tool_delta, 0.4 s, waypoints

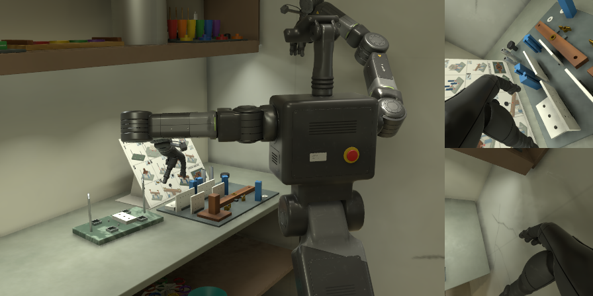R 304 109 2055, 0 100 0, -18 0 98, 96, tips 15 -12 123, 21 106 124, 4 106 125, -13 107 122, -28 104 102. L -190 565 1844, -14 99 9, -54 0 -84, 96, tips 15 11 123, 24 -100 126, 6 -104 125, -10 -40 66, -21 -39 59. Base. Camera 1515, 0 24 97, 100 1 0

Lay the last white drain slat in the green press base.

R500499498500500500500 L502497506500500499500t500500500i500496499m500500500r500500500l501500500 B500500500
